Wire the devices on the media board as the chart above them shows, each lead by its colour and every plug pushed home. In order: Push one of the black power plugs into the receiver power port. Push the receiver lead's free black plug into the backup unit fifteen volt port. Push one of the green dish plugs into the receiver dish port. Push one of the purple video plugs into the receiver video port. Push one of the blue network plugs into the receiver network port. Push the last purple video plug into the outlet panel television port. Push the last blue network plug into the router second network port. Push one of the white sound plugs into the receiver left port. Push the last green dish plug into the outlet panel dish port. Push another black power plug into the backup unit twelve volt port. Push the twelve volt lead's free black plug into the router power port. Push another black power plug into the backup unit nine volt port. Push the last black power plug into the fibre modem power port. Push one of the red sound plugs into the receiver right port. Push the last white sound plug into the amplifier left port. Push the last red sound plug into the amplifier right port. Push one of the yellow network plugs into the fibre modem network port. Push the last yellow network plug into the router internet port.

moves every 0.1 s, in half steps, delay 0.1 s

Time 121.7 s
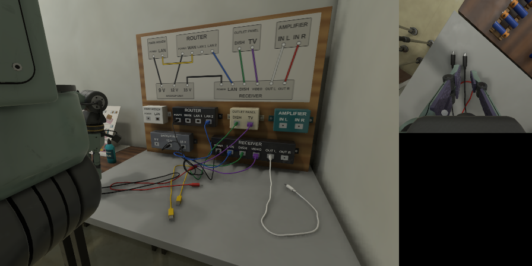C515 R408571392489599497470500595021e372506314

R492544498
R494538498
R496530499
R498526499
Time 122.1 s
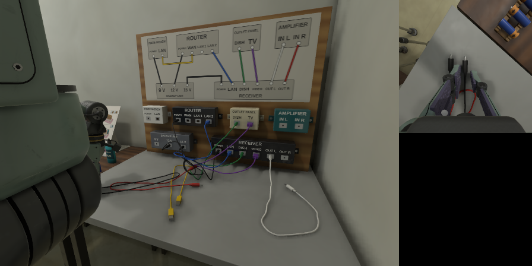C515 R406580392489599496470501595021e372511315

R498516499e499502497
hold
hold
R500502500500500500488
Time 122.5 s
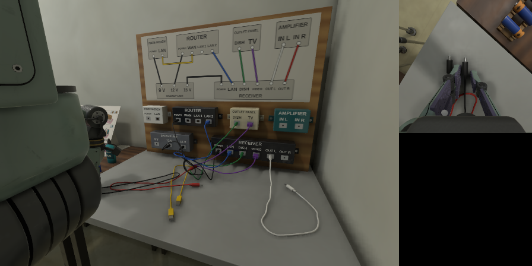C515 R406583392489599496470501595021e371512314

hold
hold
hold
hold
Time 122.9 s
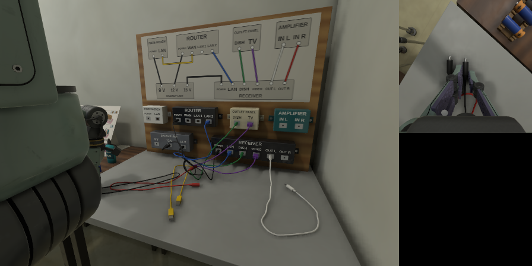C515 R406583391489599496470501595012e371512314

hold
hold
hold
R500472500
R501442503500504500494
